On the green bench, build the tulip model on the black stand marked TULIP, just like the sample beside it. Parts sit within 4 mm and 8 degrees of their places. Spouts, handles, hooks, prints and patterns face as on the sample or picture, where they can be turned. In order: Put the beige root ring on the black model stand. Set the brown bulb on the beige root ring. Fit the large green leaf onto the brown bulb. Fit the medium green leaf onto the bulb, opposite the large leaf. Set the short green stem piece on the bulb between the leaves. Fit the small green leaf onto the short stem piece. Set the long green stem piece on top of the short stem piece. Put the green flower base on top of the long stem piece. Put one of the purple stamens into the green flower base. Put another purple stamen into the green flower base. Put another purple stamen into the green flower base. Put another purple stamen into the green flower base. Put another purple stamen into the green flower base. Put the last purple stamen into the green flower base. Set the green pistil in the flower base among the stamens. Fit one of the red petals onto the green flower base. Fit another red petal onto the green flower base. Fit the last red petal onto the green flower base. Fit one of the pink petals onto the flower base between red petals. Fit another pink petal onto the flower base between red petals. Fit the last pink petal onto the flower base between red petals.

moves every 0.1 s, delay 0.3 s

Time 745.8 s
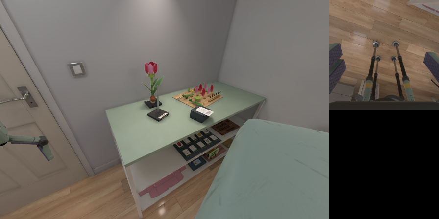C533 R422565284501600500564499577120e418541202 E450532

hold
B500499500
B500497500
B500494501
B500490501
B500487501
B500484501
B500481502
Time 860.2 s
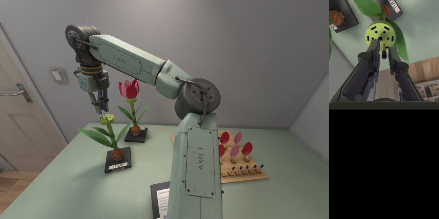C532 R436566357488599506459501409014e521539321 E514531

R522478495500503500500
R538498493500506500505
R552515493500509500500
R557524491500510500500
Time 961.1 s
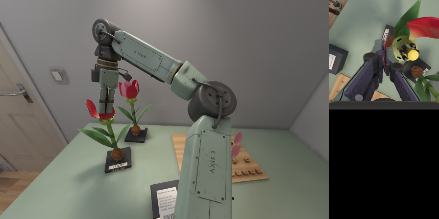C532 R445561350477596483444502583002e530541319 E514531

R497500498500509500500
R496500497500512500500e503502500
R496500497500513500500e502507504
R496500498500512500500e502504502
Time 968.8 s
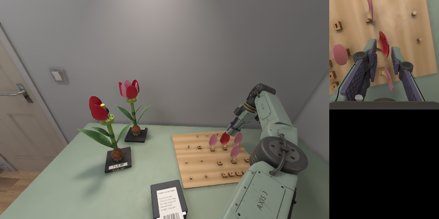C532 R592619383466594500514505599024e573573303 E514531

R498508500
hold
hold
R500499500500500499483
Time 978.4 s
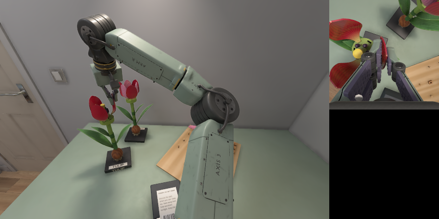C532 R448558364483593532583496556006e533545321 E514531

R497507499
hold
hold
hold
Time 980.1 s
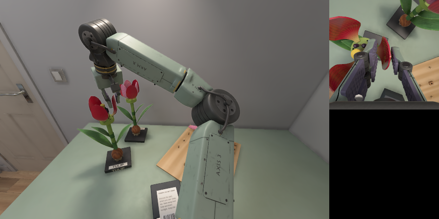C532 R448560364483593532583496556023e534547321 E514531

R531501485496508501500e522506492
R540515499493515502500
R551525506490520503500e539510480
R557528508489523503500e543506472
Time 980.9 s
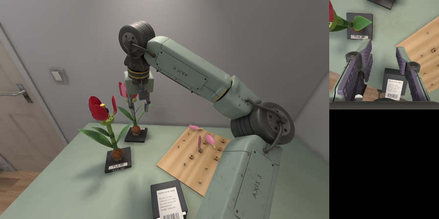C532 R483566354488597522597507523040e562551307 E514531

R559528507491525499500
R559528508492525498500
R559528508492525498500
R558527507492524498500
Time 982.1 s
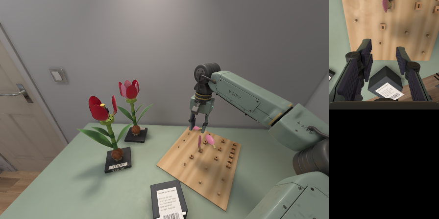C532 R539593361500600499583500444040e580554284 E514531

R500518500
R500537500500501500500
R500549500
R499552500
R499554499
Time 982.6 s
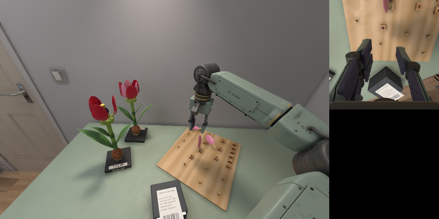C532 R538596362500600500583500444040e581555285 E514531

R499552499
R499550500
R499544500501501500500
R499534500
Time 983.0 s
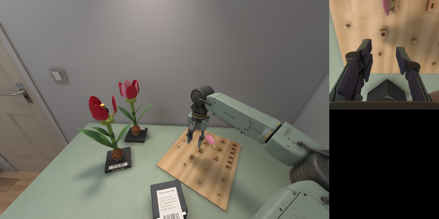C532 R538621361500600499582499443040e585569284 E514531

R500523499
R500517500
R500515500
R500510500
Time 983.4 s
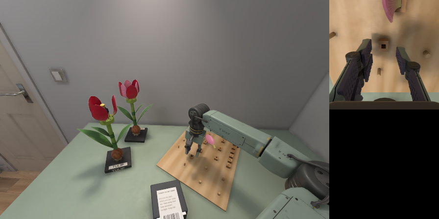C532 R538636361500600500582500442040e585575285 E514531

hold
hold
R500499500500500500470
hold
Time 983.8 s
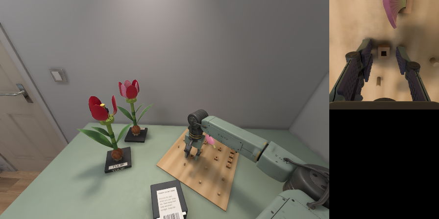C532 R538643361500600500582500442040e586578285 E514531

hold
hold
hold
hold
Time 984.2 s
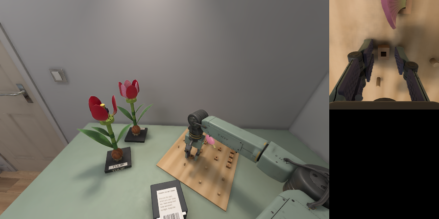C532 R538643361500600500582500442032e586578285 E514531

hold
hold
hold
hold
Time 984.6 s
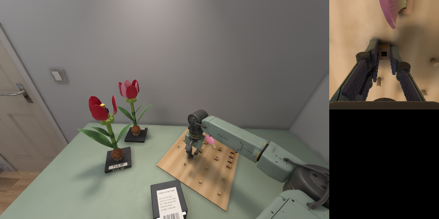C532 R538643361500600500582500442018e586578285 E514531

hold
hold
R501500499500501500500
R501500498500503500500
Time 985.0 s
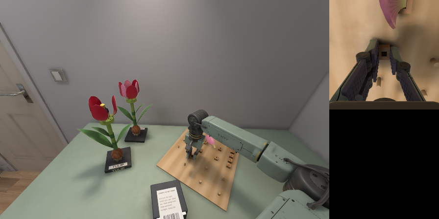C532 R538643361500600500582500442017e586578285 E514531

R502500498500506500500
R503500498500507500500
R503500500500508500500
R503500502500509500500
R504500505500510500500
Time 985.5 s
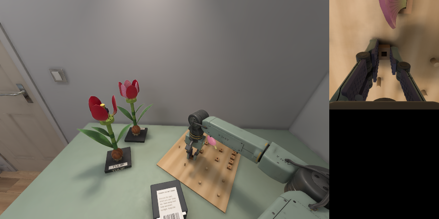C532 R538643361500600500579500439017e586578284 E514531

R505500507500510500500
R506500509500511500500
R506500509500511500500
R507500509500512500500
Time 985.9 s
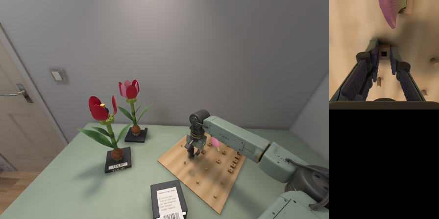C532 R540643362500600500571500429017e586577284 E514531

R507499509500512500500
R507500510500512500500
R507500510500512499500
R508500509500511499500
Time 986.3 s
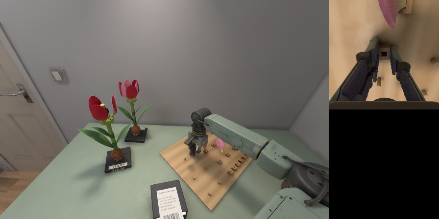C532 R543643366500600500559500419017e585577286 E514531

R509500510500512499500
R509500509500512500500
R508500509500512499500
R508500508500511499500
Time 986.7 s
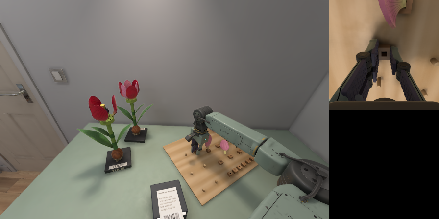C532 R546643370500600500545500410017e584577288 E514531

R508500508500510499500
R508500507500509499500
R507499507500509499500
R506499506500508499500
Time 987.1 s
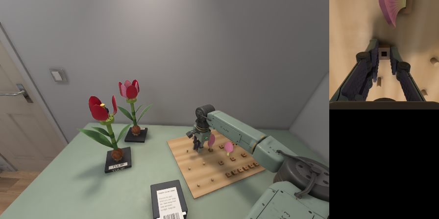C532 R549643374500600500529500404017e583577290 E514531

R506499505500508499500
R505499504500506500500
R504499503500505500500
R501499502
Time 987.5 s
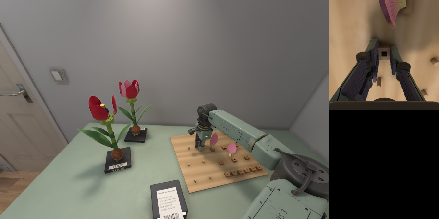C532 R552643376500600500518499402017e582577291 E514531

hold
hold
hold
hold
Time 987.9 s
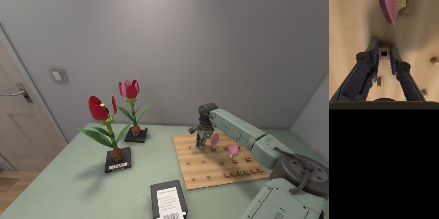C532 R554643378500600499513499401017e582577292 E514531

hold
hold
R499499500500500500510
hold
R500499500
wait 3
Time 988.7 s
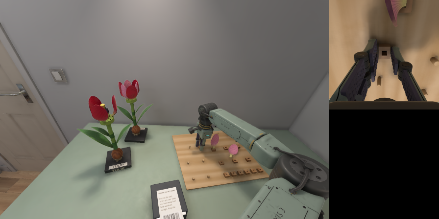C532 R553642378500600500513499401026e582577292 E514531

hold
hold
R501501500
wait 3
R500483500
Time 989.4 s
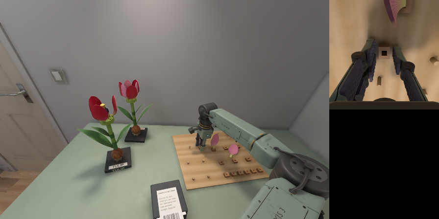C532 R554642378500600499513499401028e582577292 E514531

R500464500500501500500
R500451500500503500500
R500449500500507501496
R502449501499517502500
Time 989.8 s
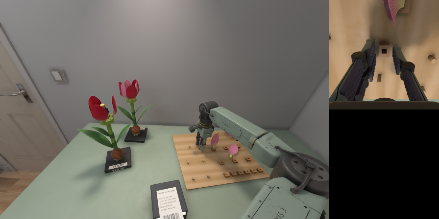C532 R554635378500600500512500401028e581573292 E514531

R505456500498526503500
R508469500498533504500
R511483501497538505500
R512493501496539505500
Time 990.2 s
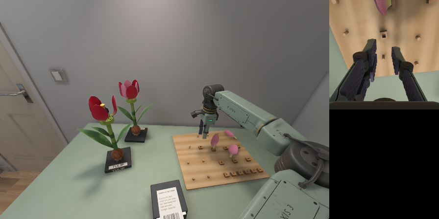C532 R554616378498600499495499400024e580566292 E514531

R512496501495539505500
R512498500495539504500
R512500500494539504500
R512502500493539504500
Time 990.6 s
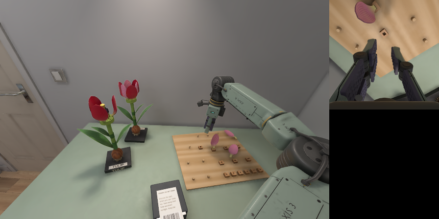C532 R559609378490599497443492418024e579561291 E514531

R511503501492538504500
R512503501491539503500
R512502500491539503500
R512502500490538503500
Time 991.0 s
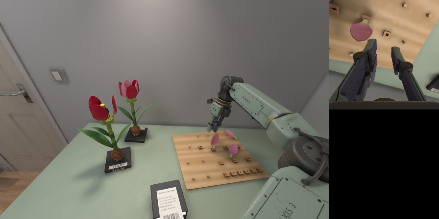C532 R564609378482598496409481463024e579561291 E514531

R513502500489538504500
R512502501488538504500
R512502501487537503500
R511502501486537502500
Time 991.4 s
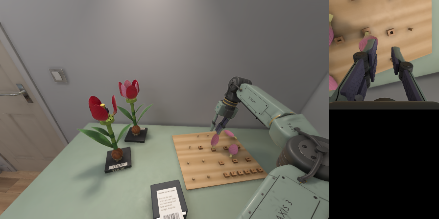C532 R569610378474596494405475521024e578561292 E514531

R512503500486536502500
R512502500485536502500
R511502501485536502500
R510502501486532502500
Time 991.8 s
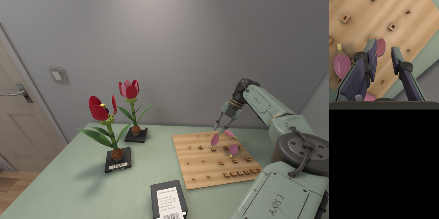C532 R574611379466594493433481572024e577562295 E514531

R510502500487528502500
R506501500492516501500
R502500500497505500500
hold
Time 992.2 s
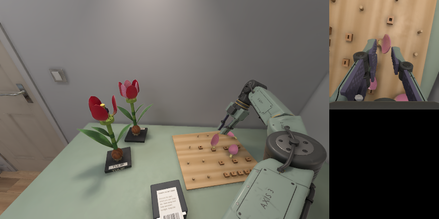C532 R579612379458590492477498597024e575564298 E514531

hold
R494512500501500500500
R488524500501501501500
R486528499
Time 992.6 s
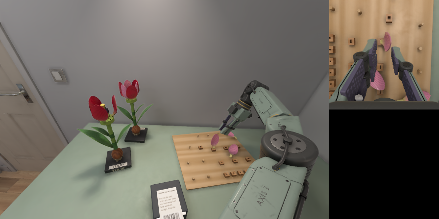C532 R580612379457590491486503599024e574565300 E514531

R487526499
R489521499
R493516499
R496508499
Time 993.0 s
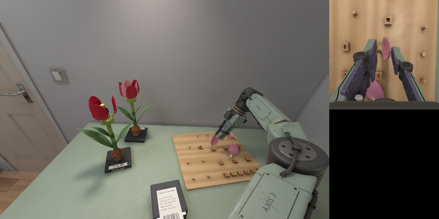C532 R575621379456589492487502599024e577567297 E514531

hold
R500500500
R500500500500500500483
hold
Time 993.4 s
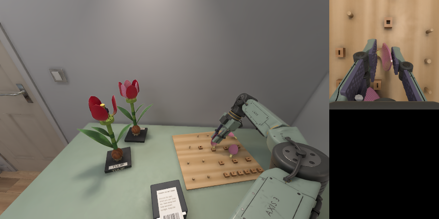C532 R572627378456589492487502599024e579570295 E514531

hold
hold
hold
hold
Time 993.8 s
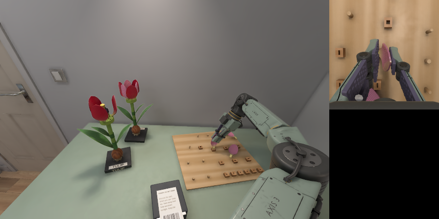C532 R572627378456589492487502599013e579570295 E514531

hold
hold
R502488501
R503478501
R502482501
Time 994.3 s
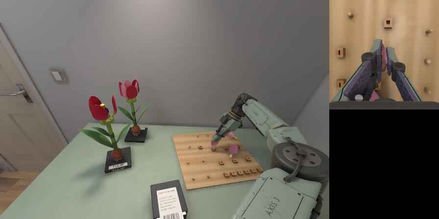C532 R572627378456589492487502599006e579570295 E514531

hold
hold
hold
R501488501
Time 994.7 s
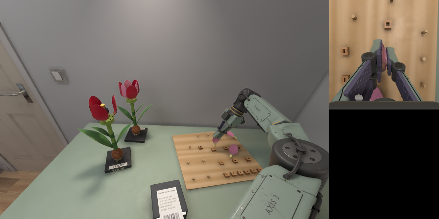C532 R573621378456590492487502599006e578567295 E514531

R502478502
R501482501
R498492500
R488486500
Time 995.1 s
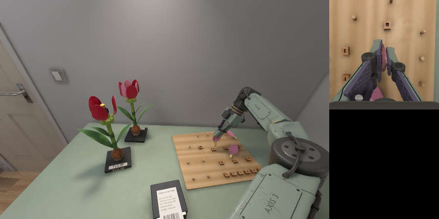C532 R574618379456589492487502599006e577567296 E514531

R474474500501499499500
R459469500501499497500
R447470501501499496500
R441474501501498496500
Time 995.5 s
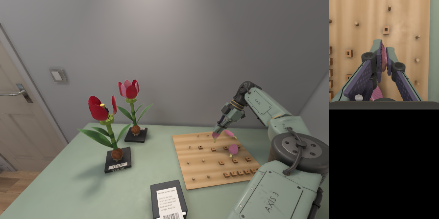C532 R570611379456590493487502599006e576563296 E514531

R438476501501498497500
R438477501501498497500e491491506
R440477501501498496500e490498511
R442478501501498496500e486497515
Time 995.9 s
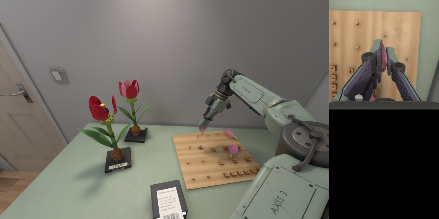C532 R548599379462592493485501599006e574553293 E514531

R439477501502498497500e483497518
R438477500502498497500e478493520
R440478500501498497500e475496523
R439477501501498496500e469493525
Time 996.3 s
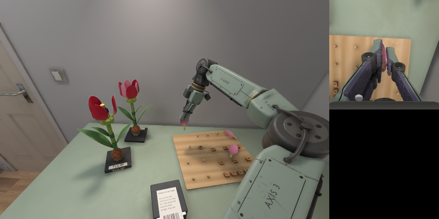C532 R518587380468595494481499598006e567549300 E514531

R439477502501499496500e464490524
R441478501501499496500e462494524
R439477500501498497500e457494524
R440478501501498497500
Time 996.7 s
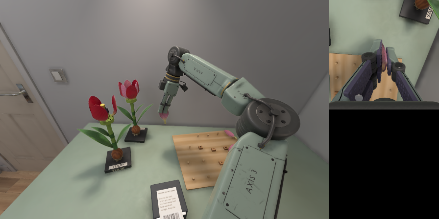C532 R492578380474596495479499598006e554545310 E514531

R440478501502498496500
R438479501502498496500
R437481501501498497500
R436484501501499498500
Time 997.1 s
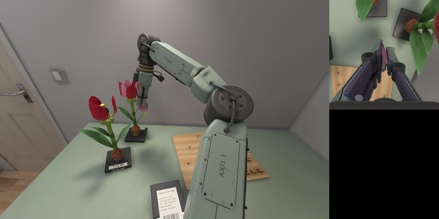C532 R466568380480598496476499597006e533541319 E514531

R439488501501499498500
R447492500501499498500
R457496500
R476499500
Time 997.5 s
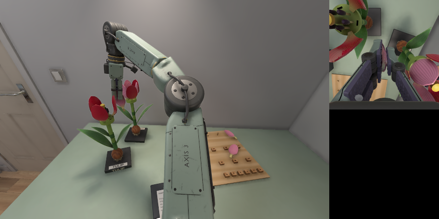C532 R443562381484599496474500597006e512538322 E514531

R492500500501500500500
hold
hold
hold
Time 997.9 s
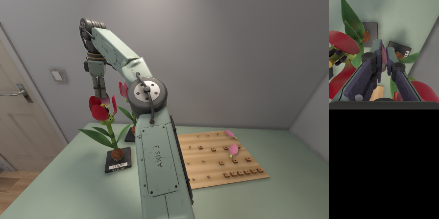C532 R428560380485599496473500596006e491539321 E514531

hold
R500500501
hold
R500500501
hold
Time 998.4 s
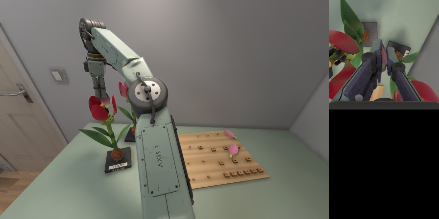C532 R428560381485599497473499596006e491539321 E514531

hold
hold
R510491497500505506500
R521483492499511513500
R527478490499513515500e564499501
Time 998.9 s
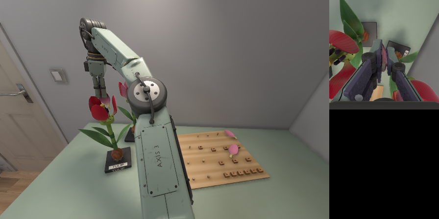C532 R428560381485599497473499596006e490539321 E514531

R524480489498511514500e554504500
R512488488498506509500e535503498
R503495486e519500497
R498498485e509503501
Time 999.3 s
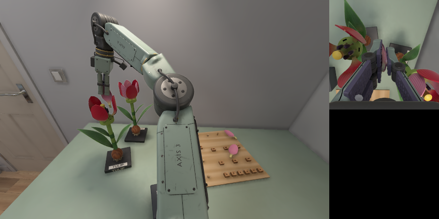C532 R436553378469595500488496599006e513538321 E514531

R497500485e507507503
R498503487e508507502
R499507488e510506501
R499513492
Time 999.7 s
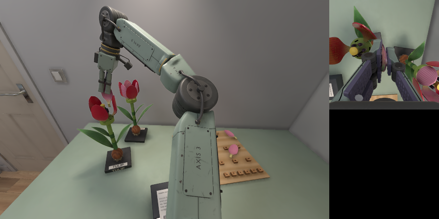C532 R438551373464593500491497600006e519538321 E514531

R500516498
R500511501
R500504500
hold
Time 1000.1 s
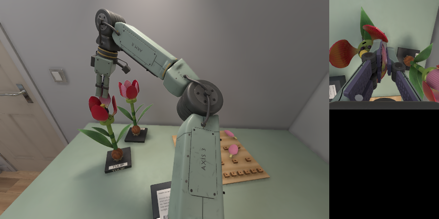C532 R437554368464593500491497600006e523541322 E514531

R500500500
hold
R500501500
R500502500
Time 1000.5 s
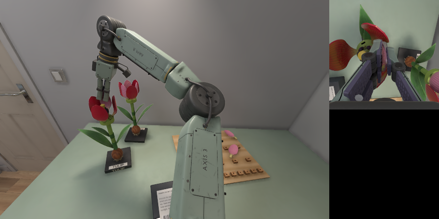C532 R437557368464593499491497600006e524542322 E514531

R500503500
R500504500
R500504500
R501504499
hold
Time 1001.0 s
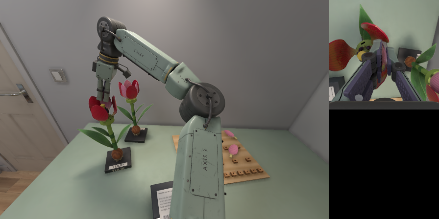C532 R437558368464593499491497600006e525543322 E514531

hold
R500501500
hold
hold
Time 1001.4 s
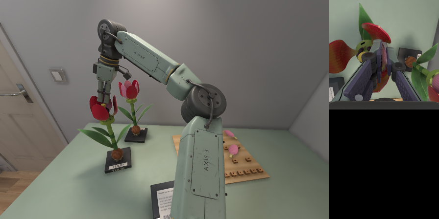C532 R437559368464593500491497600006e526543322 E514531

R500503499
R500506497
R500507497
R499507497
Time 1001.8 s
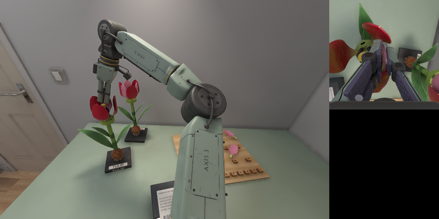C532 R437559368464593500491497600006e526543322 E514531

R499507497
R499506497499500500500
hold
hold
